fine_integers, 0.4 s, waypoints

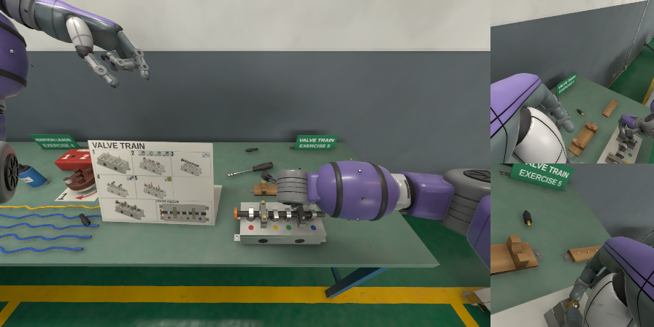R 428 -182 109, 4 -4 -100, 62 -78 5, 2, tips 17 34 106, 18 57 109, 6 45 63, -10 42 56. L 461 224 488, -40 -49 -77, -77 64 0, 25, tips 15 -19 125, 15 -75 125, 6 -43 74, -10 -40 66. Base. Head 0 42. Camera 116 0 576, 74 0 -67, 0 -100 0
42775,-18212,10885,29201,10265,345,189,1654,3396,10631,1843,5699,10878,616,4470,6325,-985,4204,5591,46127,22359,48841,10589,-22593,3781,2503,1492,-1897,12485,1473,-7472,12547,637,-4327,7441,-989,-4023,6575,0,0,0,-12,7389

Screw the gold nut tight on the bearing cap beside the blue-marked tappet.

42941,-18219,10889,23967,19779,395,1159,1657,2736,10710,1748,6448,10861,616,4371,6925,-985,4102,6088,46146,22364,48818,10590,-22592,3776,2491,1502,-1904,12487,1459,-7450,12542,634,-4336,7460,-987,-4023,6585,7,7,1,-22,7375
